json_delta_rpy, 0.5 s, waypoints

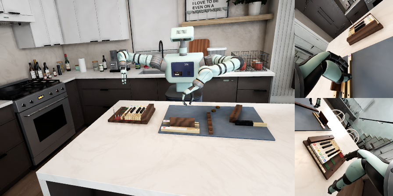R 408 -392 1121, 0 0 -100, 97 25 0, 81, tips 13 -10 103, 20 89 104, 5 90 105. L 591 88 1032, 2 -5 -100, -55 83 -5, 18, tips 13 -24 104, 20 -54 105, 5 -55 106. Base. Camera 1671 191 1450, -90 -30 -33, -29 95 -8

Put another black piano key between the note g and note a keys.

{"right": {"position": {"x": 0.1, "y": 0.7, "z": 0.4}, "rotation": {"roll": -0.1, "pitch": 0.0, "yaw": 0.0}, "thumb": {"thumb_x": -0.3, "thumb_y": -0.1, "thumb_z": -0.6}, "index": {"index_x": 0.1, "index_y": 0.1, "index_z": 0.0}, "middle": {"middle_x": 0.4, "middle_y": 0.2, "middle_z": -0.2}}, "left": {"position": {"x": 12.3, "y": 195.1, "z": 0.2}, "rotation": {"roll": 1.4, "pitch": 1.5, "yaw": 34.1}, "grip": 0.23, "thumb": {"thumb_x": -0.2, "thumb_y": 0.0, "thumb_z": 0.0}, "index": {"index_x": 0.0, "index_y": -0.1, "index_z": 0.0}, "middle": {"middle_x": 0.0, "middle_y": -0.1, "middle_z": 0.0}}, "base": {"forward": 0.0, "left": 0.2, "turn_left": 0.0}}
